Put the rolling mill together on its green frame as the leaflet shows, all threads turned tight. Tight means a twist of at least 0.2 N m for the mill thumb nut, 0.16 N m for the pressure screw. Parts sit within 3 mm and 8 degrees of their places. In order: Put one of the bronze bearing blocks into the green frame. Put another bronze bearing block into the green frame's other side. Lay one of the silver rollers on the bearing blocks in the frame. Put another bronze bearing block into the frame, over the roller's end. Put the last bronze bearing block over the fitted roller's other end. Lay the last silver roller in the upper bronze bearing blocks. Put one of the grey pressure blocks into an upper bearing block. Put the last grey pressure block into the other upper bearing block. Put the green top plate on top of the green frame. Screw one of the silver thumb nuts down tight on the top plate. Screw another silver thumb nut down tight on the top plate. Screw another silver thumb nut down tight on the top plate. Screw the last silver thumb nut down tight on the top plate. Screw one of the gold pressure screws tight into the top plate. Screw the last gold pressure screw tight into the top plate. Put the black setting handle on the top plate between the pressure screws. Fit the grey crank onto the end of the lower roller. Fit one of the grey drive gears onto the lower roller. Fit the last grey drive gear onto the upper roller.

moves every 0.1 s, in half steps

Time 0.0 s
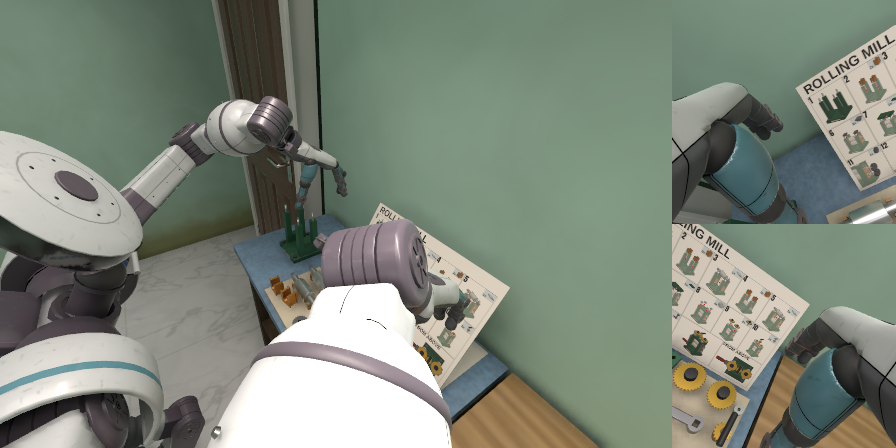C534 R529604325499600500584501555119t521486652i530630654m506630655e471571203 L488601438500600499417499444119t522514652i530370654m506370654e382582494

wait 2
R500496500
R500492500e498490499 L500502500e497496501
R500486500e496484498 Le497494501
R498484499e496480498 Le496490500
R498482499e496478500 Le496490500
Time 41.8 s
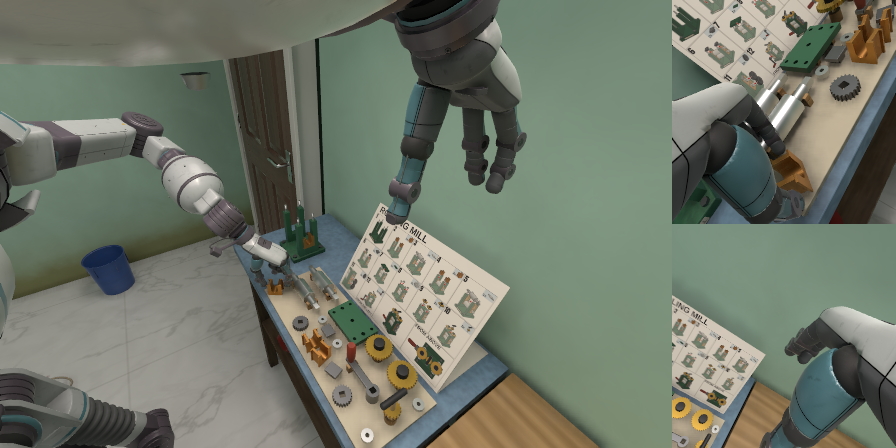C534 R529539325499600500584501555119t521486652i530630654m506630655e459487206 L451666421500600501400500501033t521479653i522406655m508445590e341573491

hold
L500496500
L500474500
L500452500500504500500
L500448500500516500500
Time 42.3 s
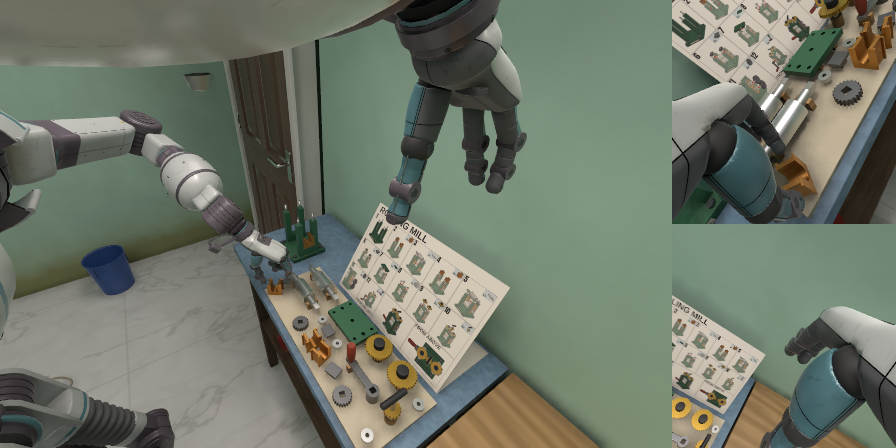C534 R529539325499600500584501555119t521486652i530630654m506630655e459487206 L451661421501600501400501502033t521479653i522406655m509445592e341570492

L496462498499528502500
L497476501499536502500e499450508
L497484503499540502500e504448506
L497490503500542500500e506448505
L497490501499542502500e512450503
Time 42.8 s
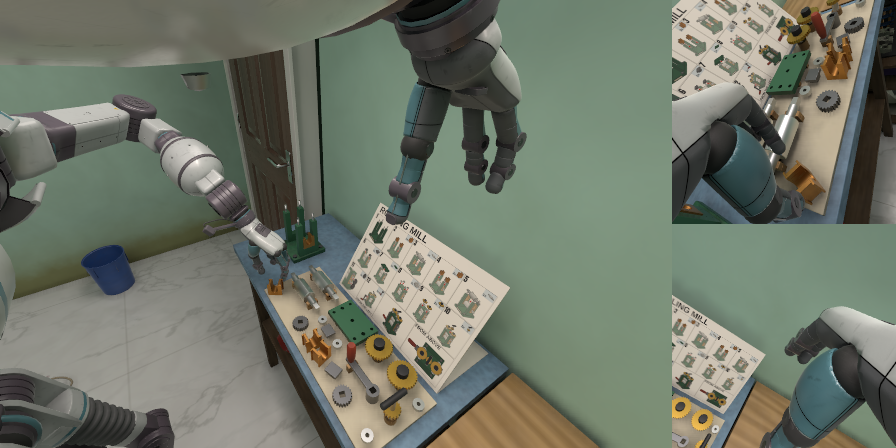C534 R529539325499600500584501555119t521486652i530630654m506630655e459487206 L450655421501600501405500531033t521479653i522406655m509445592e340559493

L497490501499540502500e521448503
L496488500499540502500e526446501
L496490500499540502500e527448499
L499488502499542502500e528454497
L499488502499542502500
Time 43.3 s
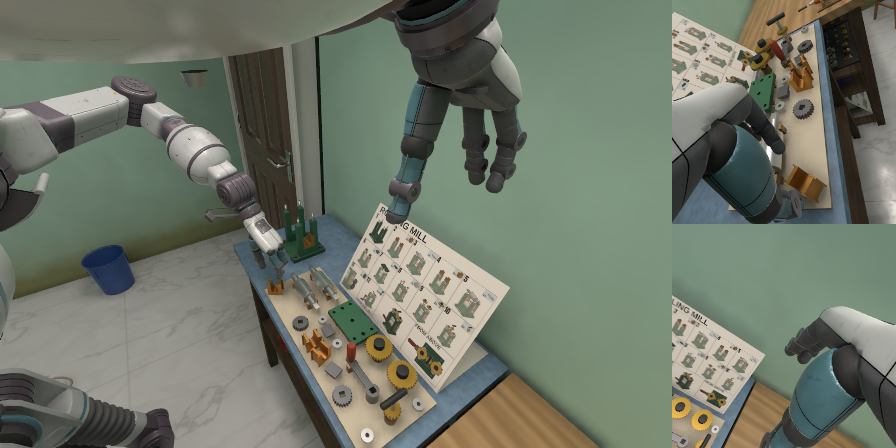C534 R529539325500600500584501555119t521486652i530630654m506630655e458487206 L450651421501600501421500562033t521479653i522406655m509445592e345547493

L496492500499540502500
L498490499499540502500
L498490499499540502500
L497490501501540503500
L496490500501540503500
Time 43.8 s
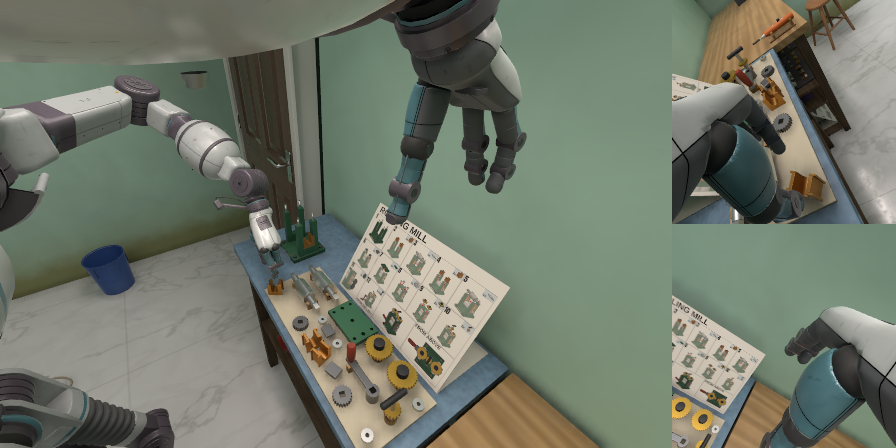C534 R529539325499600500584501555119t521486652i530630654m506630655e459487206 L449649421501600501447500585033t521479653i522406655m509445592e348548493

L497490501499542502500
L497490501499542502500e526510496
L497490501499540502500e530502496
L498490499501538503500
L498490499501538503500
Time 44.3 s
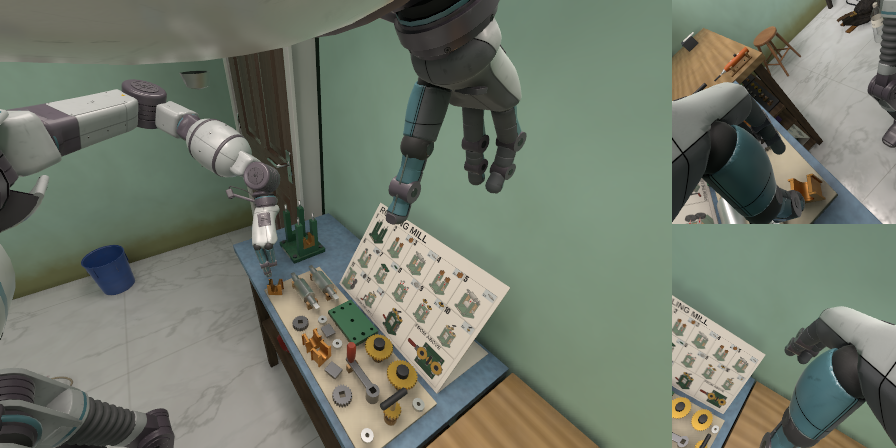C534 R529539325499600499584501555119t521486652i530630654m506630655e459487206 L448646420501600500480500598033t521479653i522406655m509445592e354550492

L499490502502534501500
L499492502500526500500
L498496499499518502500
L500498500501510503500
L500500500
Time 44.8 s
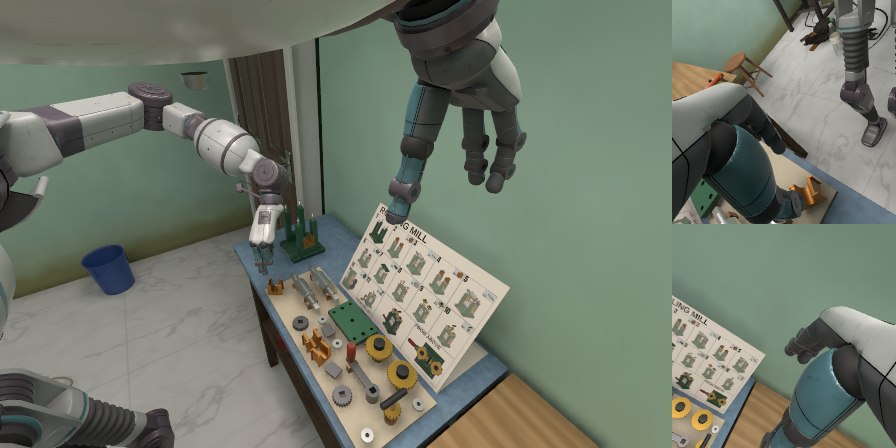C534 R529539325500600500584501555119t521486652i530630654m506630655e459487206 L448644421500600500501500600033t521479653i522406655m509445592e359551491

hold
L500500500500500500500
hold
hold
L500520500500502500500t500496500i500504500
L501542498i500505499e512516497
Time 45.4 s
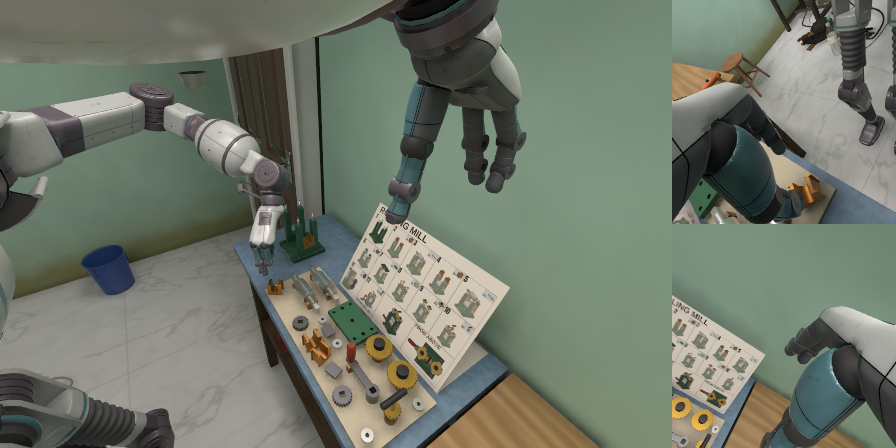C534 R529539325500600500584501555119t521486652i530630654m506630655e459487206 L448647421500600501502499600030t521477653i522408655m509445592e359551491

L499564497498504499500t501489498i501512498m500500498e518528495
L500570500498504499500t500498500i500501500m500500501e518532493
L500568500t500497500i500503500m500501500e516536494
L500560500500502500500t499503501i499496501m500500502e514530493
L498546499
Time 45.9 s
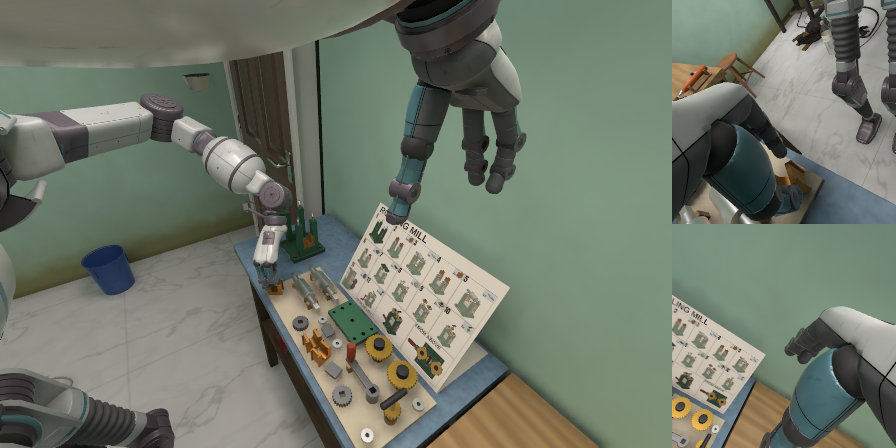C534 R529539325499600499584501555119t521486652i530630654m506630655e459487206 L448663420500600500504500600024t521473653i522412655m509446593e363559490

L500530500
L500516500t500501500i500499500
L500506500
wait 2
Lt500498500i500502500
Lt500494500i500506500
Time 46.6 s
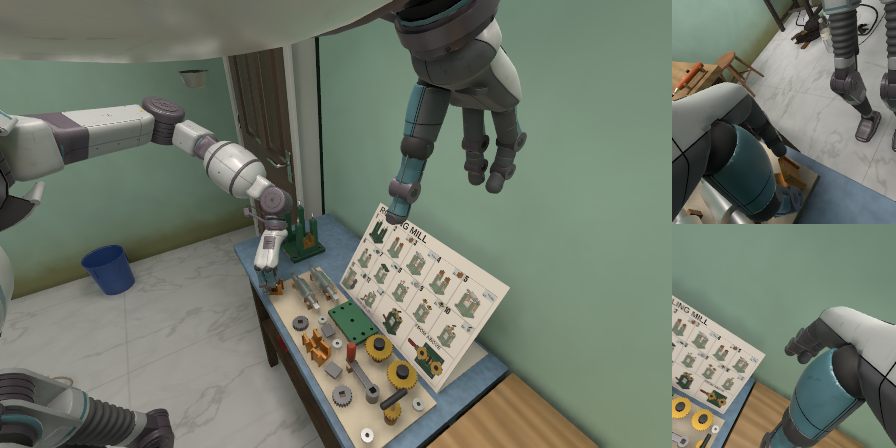C534 R529539325499600500584501555119t521486652i530630654m506630655e459487206 L448666420500600500504500600024t521473653i522411655m509445593e364561489

hold
Lt500495500i501506500
Lt500496500i501506500
Lt500496500i501506500
Lt500496500i501506500
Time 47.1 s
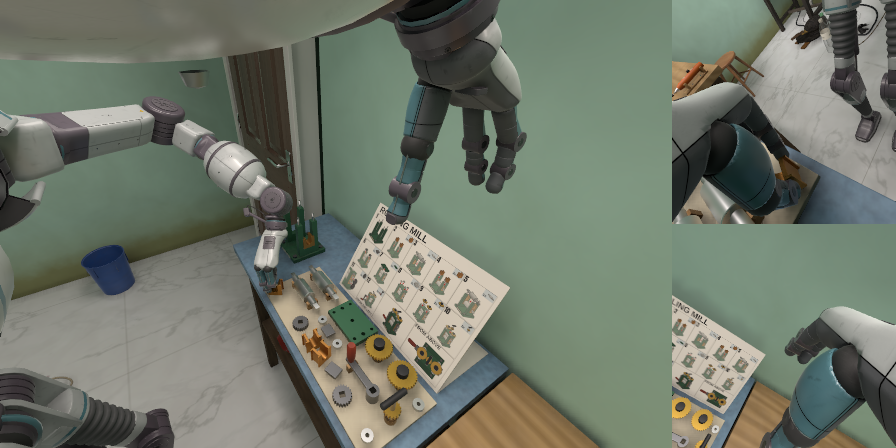C534 R529539325499600500584501555119t521486652i530630654m506630655e459487206 L448666420500600500504500600013t521466654i523420655m509445593e364561489

Lt500496499i500506499m500500499
Lt501485496i502515495m500500496
Lt502475492i504525491
Lt503473491i505527490m500500496
Lt503472491i505528490m500500496
Lm500500496
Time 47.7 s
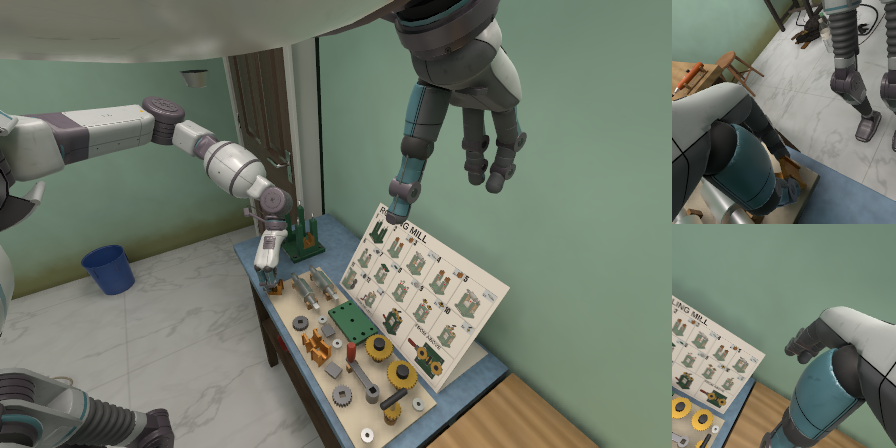C534 R529539325499600500584501555119t521486652i530630654m506630655e459487206 L448666420500600500504500600011t521464653i524422655m509445588e364561489

Lm500500496
L500496500m500500496
L500476500
L502452501m500500496
L503422508500498500500e483458510
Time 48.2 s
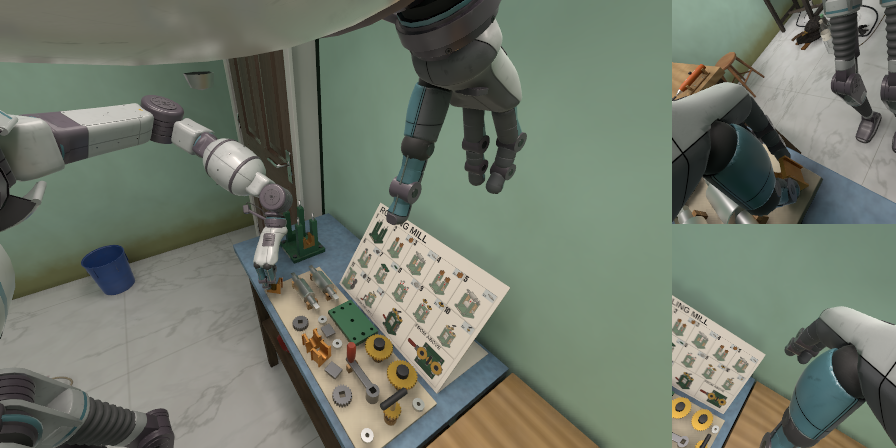C534 R529539325499600500584501555119t521486652i530630654m506630655e459487206 L448662420500600500504500600011t521465653i524422655m509445582e363560490

L503406519500494500500m500499497e474450510
L505402542501490498500e458450512
L507404562501484498500e447456511
L508412576501480498500e445462510
L508414580500478500500t505472491m500500499e446464509
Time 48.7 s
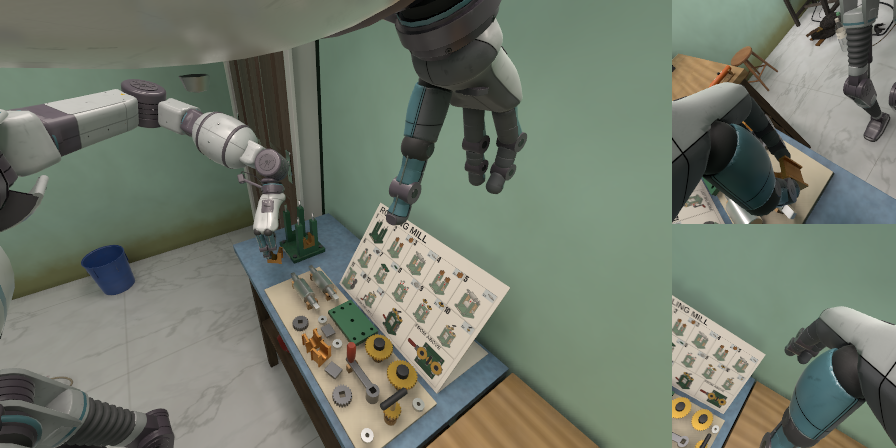C534 R529539325499600500584501555119t521486652i530630654m506630655e459487206 L449639431501600500494500600011t520465653i524422655m509444579e352548493

L512416586501478498500e447466505
L513424589501476498500e450472504
L513442598501474498500e455482504
L512458606501472498500e457490503
L515474614502470496500e462494501
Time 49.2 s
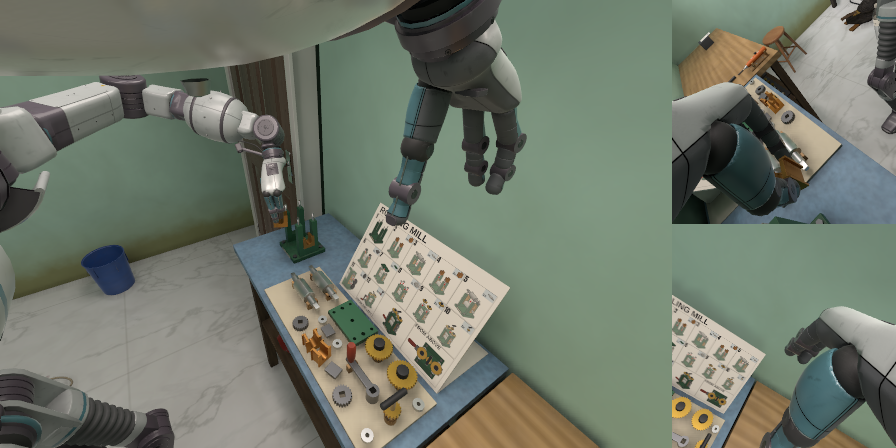C534 R529539325499600500584501555119t521486652i530630654m506630655e459487206 L452622455503600501473500596011t521465653i524422655m509444578e340543494

L516486617502468496500e471496500
L514500616502468496500e478502501
L514504611502468496500e482506501
L513514593502476496500e491508500
L508528569502484496500e502512501
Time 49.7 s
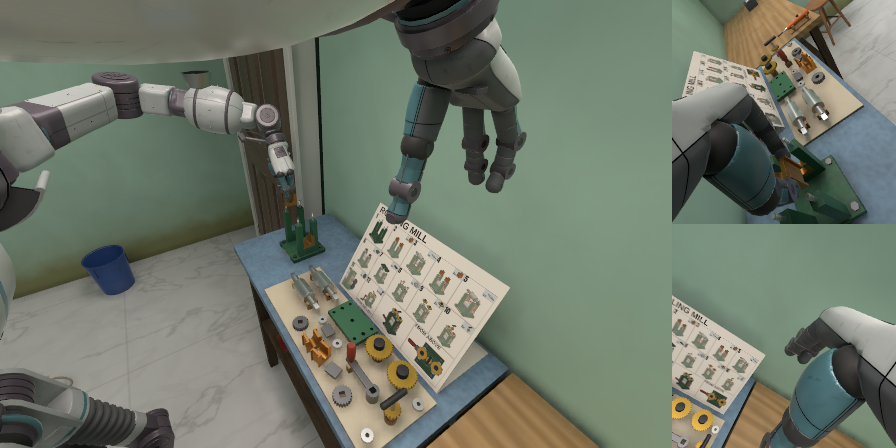C534 R529539325500600500584500555119t521486652i530630654m506630655e458487206 L455621483506600502449501586011t521465653i524422655m509444578e335543494

L505542537
L503538512
L501526498t506472491i504527490
hold
hold
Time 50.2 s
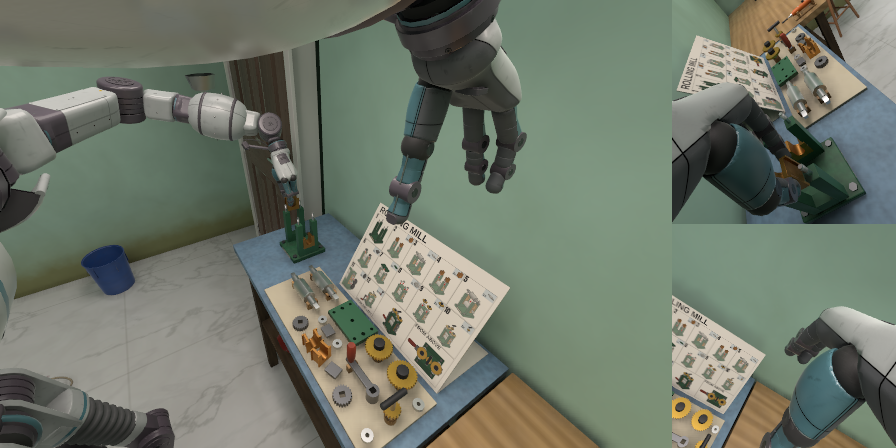C534 R529539325499600500584501555119t521486652i530630654m506630655e459487206 L456629488506600502446501584012t522465653i525422655m509444578e336547494

hold
hold
hold
hold
L501500498503498497500
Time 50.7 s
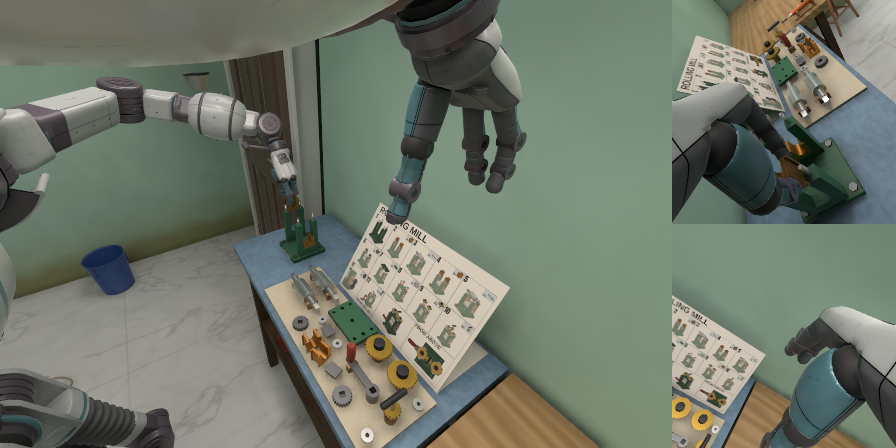C534 R529539325499600500584501555119t521486652i530630654m506630655e459487206 L456629488506600503446501584012t523465653i525422655m509444578e336547494

L503502497505496494500
L502506496
L501506498502498496500
L500508500
L500508500
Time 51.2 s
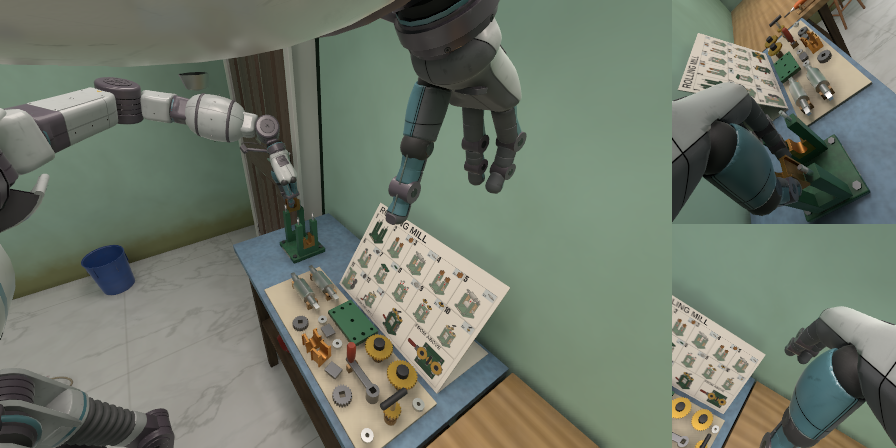C534 R529539325499600500584501555119t521486652i530630654m506630655e459487206 L457630487509599505445501583012t523465653i525422655m509444578e335547494

L500508500501500498500
L500506500
hold
L500500500
hold
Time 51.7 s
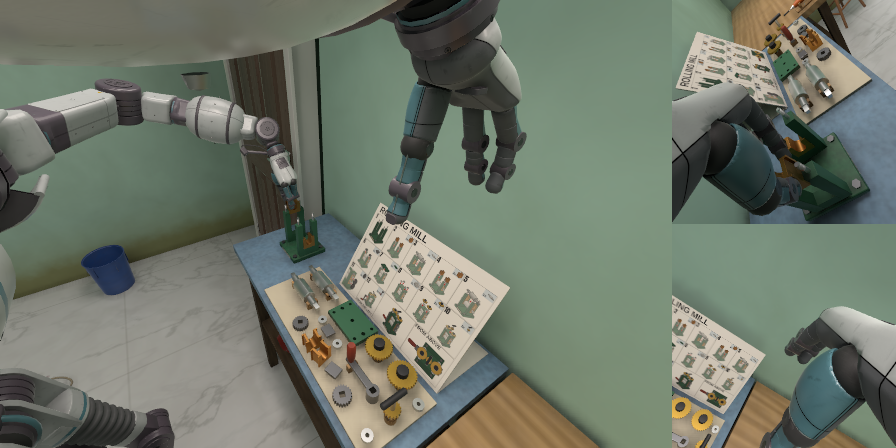C534 R529539325499600500584501555119t521486652i530630654m506630655e459487206 L457632487510599506445501583012t523465653i525422655m509444578e335548494

hold
L498518499
L498538499e509510500
L498556499e513516499
L502554501e513518499
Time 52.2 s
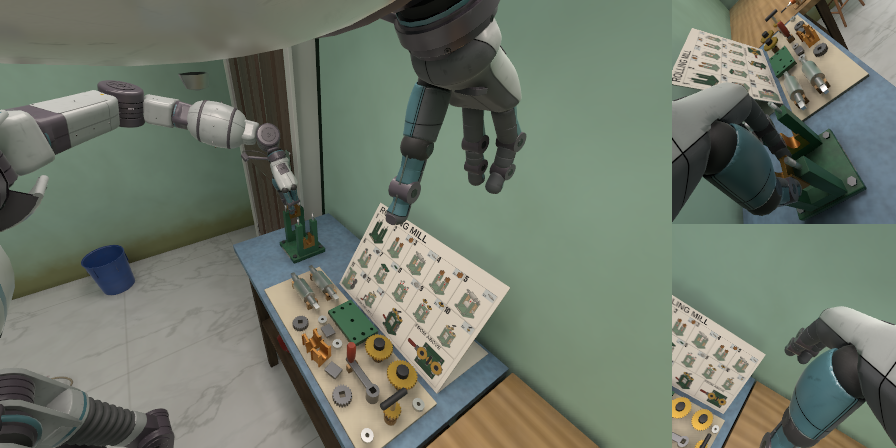C534 R529539325500600500584501555119t521486652i530630654m506630655e459487206 L457638487510599506445501583012t523465653i525422655m509444578e336550494

L500558500e513524499
L499556497e509524500
L501552498e512522499
L498550499e512522499
L500536500e509516500
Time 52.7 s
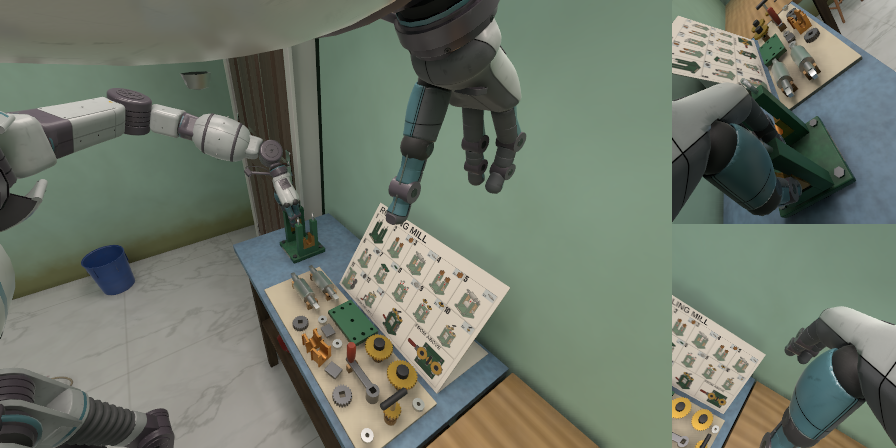C534 R529539325500600500584501555119t521486652i530630654m506630655e459487206 L457652488510599506445501583012t523465653i525422655m509444578e339556493

L498524499e504510500
L500508500
hold
hold
Lt505471490
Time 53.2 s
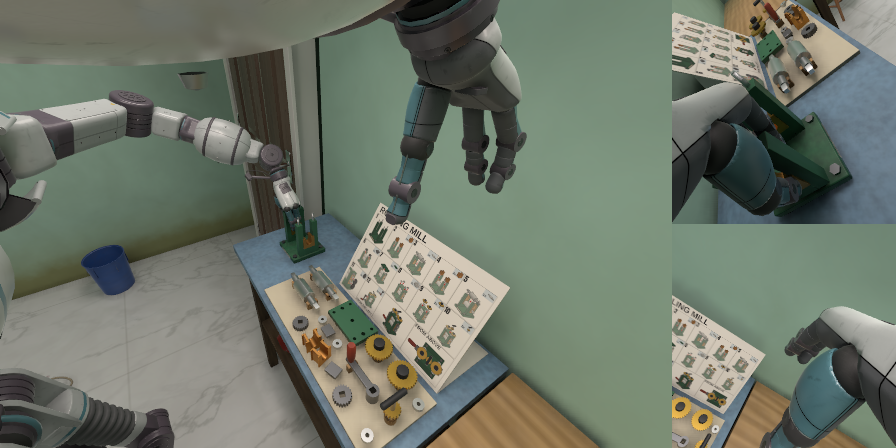C534 R529539325499600500584501555119t521486652i530630654m506630655e459487206 L457655488510599506444501583012t523465653i525422655m509444578e340557493

hold
L500502500t503485496i501514496
Lt499500500i500501500
Lt500501500i500499500
hold
Lt501500500
Lt500501500i500499500
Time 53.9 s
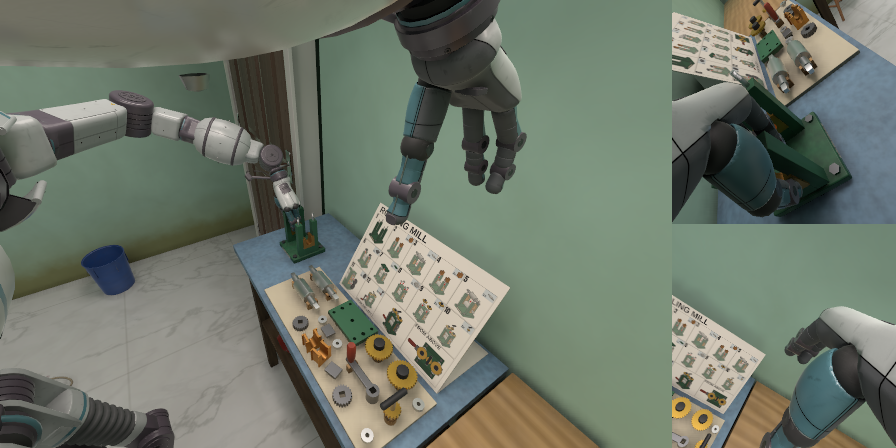C534 R529539325499600500584501555119t521486652i530630654m506630655e459487206 L457656487510599506444501583015t523467654i525420655m509444578e340557493

Lt500505500i500495500m500500501
Lt499508499i498490499m500501506
Lt499506499i498492499m500501507
Lt499502500i498496500m500500507
Lt499499500m499500507
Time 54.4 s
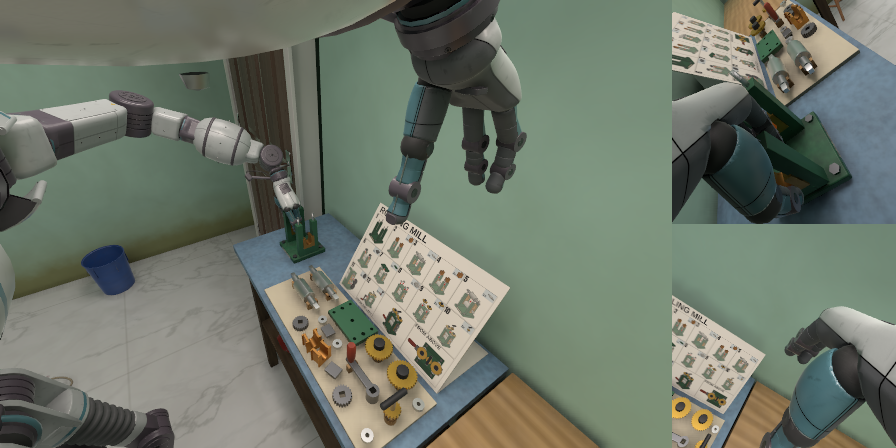C534 R529539325499600500584501555119t521486652i530630654m506630655e459487206 L457656487510599506444501583026t522474653i523411655m509445586e340557493

Li499501500m499500507
L500488500m500501505
L500464500m500500502
L500436500m500500501
L500416500m500500501e484464502
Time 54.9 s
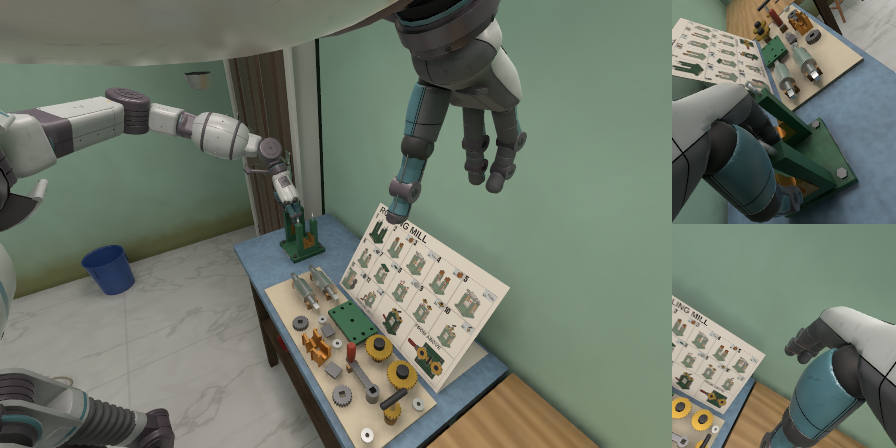C534 R529539325499600500584501555119t521486652i530630654m506630655e459487206 L457647487510599506445501583024t521473653i522412655m508446592e338555494

L500410500e484460502
L500408500e482460501
L500422500e487470501
L501438503e491478500
L501462503e496486500
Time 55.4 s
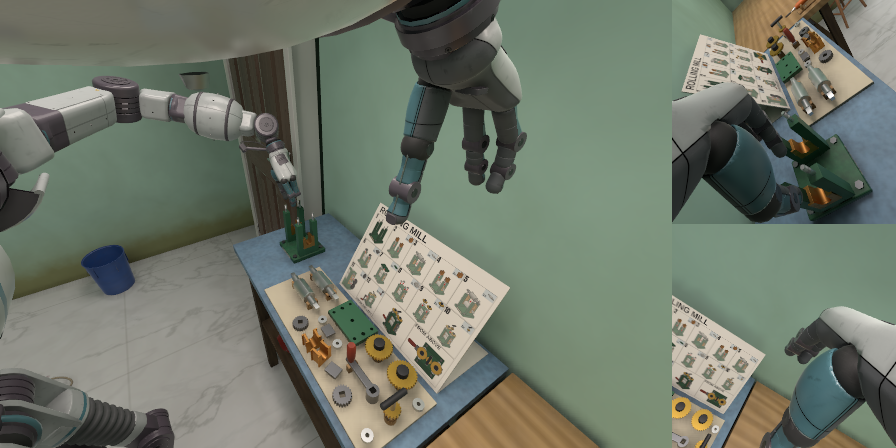C534 R529539325499600500584501555119t521486652i530630654m506630655e459487206 L457628487510599506445501583024t521473653i522412655m509446593e334546494

L500484500
L500494500
hold
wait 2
Lt500504501i500494501m500500505
Lt500516502i502485502m499497523
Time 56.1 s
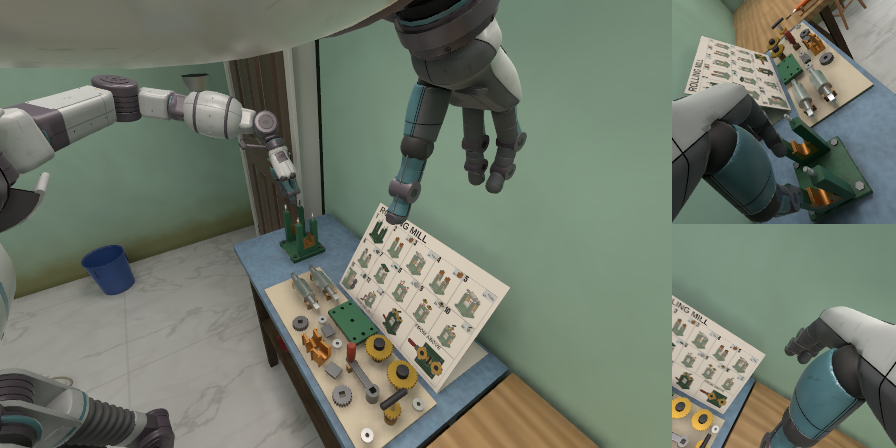C534 R529539325499600500584501555119t521486652i530630654m506630655e459487206 L457627488510599506445501583025t521473653i522410655m509446594e334545494

Lt500528502i505472502m498473550
Lt501532499i507467498m499438554
Lt501523498i507476497m502428536
Lt500515497i507488497m502458513
Lm502478500
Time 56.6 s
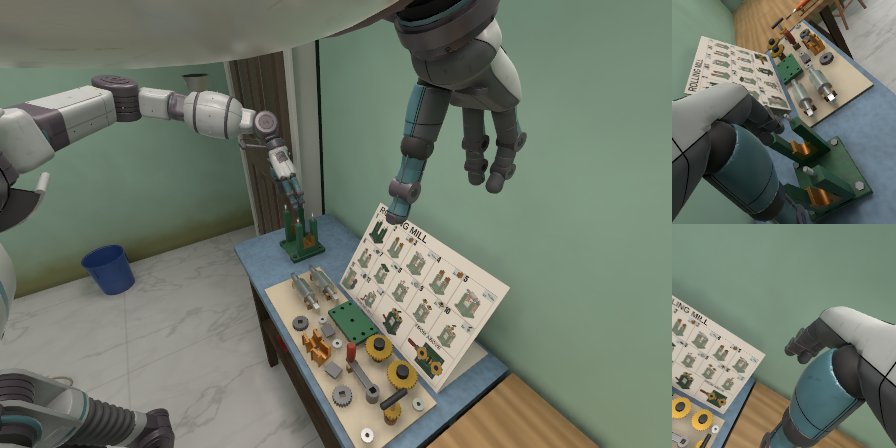C534 R529539325499600500584501555119t521486652i530630654m506630655e459487206 L457627487510599506445501583116t522511653i531373654m509377656e334545494

hold
hold
L509494484497490501500t500498501i500502501m500501500
L517488466497480501500t500495502i500505501m500506500
L528488447497470501500t500491502i500508501m500510500
